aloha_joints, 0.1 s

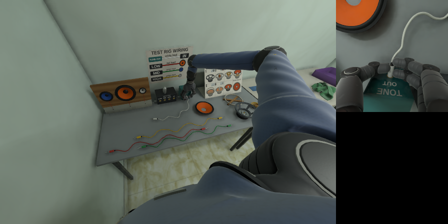R joints 89 56 -107 81 -71 1 31, 806 -554 40, 2 0 -100, 10 99 0, 4, tips 0 -15 157, 15 10 160, -15 12 160. Torso joints 749. Base. Head -25 48. Camera 128 -42 763, 61 -28 -74, -42 -91 0
[1.545, 0.986, -1.865, 1.422, -1.234, 0.015, 0.545, 0.02, 0.000, -0.015, 0.157, 0.015, 0.010, 0.160, -0.015, 0.012, 0.160, 0.749, 0.000, 0.000, 0.000, -0.431, 0.831]

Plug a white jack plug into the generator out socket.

[1.545, 0.973, -1.864, 1.399, -1.234, 0.020, 0.534, 0.00, 0.000, 0.003, 0.146, 0.015, -0.005, 0.151, -0.015, -0.004, 0.151, 0.749, 0.000, 0.000, 0.000, -0.429, 0.831]
